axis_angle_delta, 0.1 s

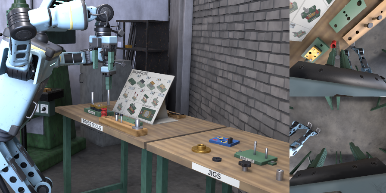R 429 -454 368, 0 -1 -100, 73 -68 0, 74. L 443 189 190, 0 0 -100, -39 -92 0, 15. Base. Camera 477 -2016 514, 8 98 -17, 100 -7 2

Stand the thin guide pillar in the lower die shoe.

right position: 0.0 0.0 0.0
left position: -1.1 5.6 0.4; rotation: 0.15 0.16 -0.98 2.1; gripper: 0.0
base: 0.0 0.0 0.0
